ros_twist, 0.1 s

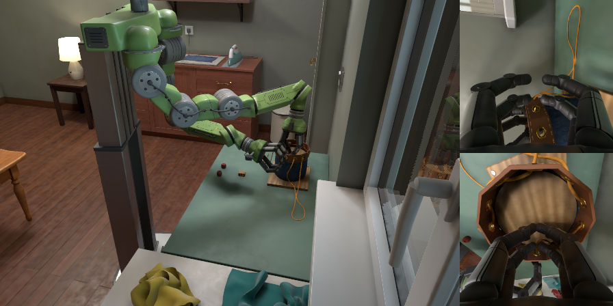R 599 -30 935, -11 -22 -97, 88 -47 1, 0, tips 19 -5 147, 18 6 148, -18 9 148, -18 -8 148. L 564 -111 931, 86 -43 -26, -23 11 -97, 14, tips 18 15 131, 18 -15 130, -18 -15 131, -18 15 130. Base. Camera 381 -1290 1638, -2 87 -49, 100 3 0

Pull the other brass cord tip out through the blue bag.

right_twist: {linear: {x: -0.019, y: -0.030, z: 0.001}, angular: {x: 0.00, y: 0.00, z: 0.00}}
right_gripper: {position: 0.000}
right_thumb: {thumb_x: 0.000, thumb_y: 0.000, thumb_z: 0.000}
right_index: {index_x: 0.000, index_y: 0.000, index_z: 0.000}
right_middle: {middle_x: 0.000, middle_y: 0.000, middle_z: 0.000}
right_ring: {ring_x: 0.000, ring_y: 0.000, ring_z: 0.000}
left_twist: {linear: {x: 0.020, y: 0.040, z: -0.005}, angular: {x: 0.00, y: 0.00, z: 0.00}}
left_gripper: {position: 0.014}
left_thumb: {thumb_x: 0.000, thumb_y: 0.000, thumb_z: 0.000}
left_index: {index_x: 0.000, index_y: 0.000, index_z: 0.000}
left_middle: {middle_x: 0.000, middle_y: 0.000, middle_z: 0.000}
left_ring: {ring_x: 0.000, ring_y: 0.000, ring_z: 0.000}
cmd_vel: {linear: {x: 0.000, y: 0.000}, angular: {z: 0.00}}
